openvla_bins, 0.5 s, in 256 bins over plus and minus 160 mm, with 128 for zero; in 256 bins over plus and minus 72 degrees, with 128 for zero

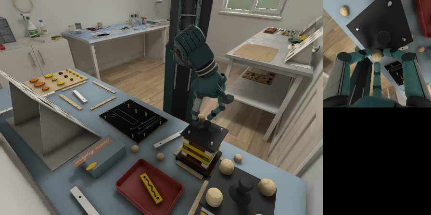R 134 26 562, -4 81 58, -98 -14 13, 35, tips 0 -26 153, 22 13 152, -22 13 153. Base. Camera 501, 3 -81 -58

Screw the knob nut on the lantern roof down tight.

128 132 131 128 128 128 61 128 128 128 128 128 128 128 128 128 128 128 128
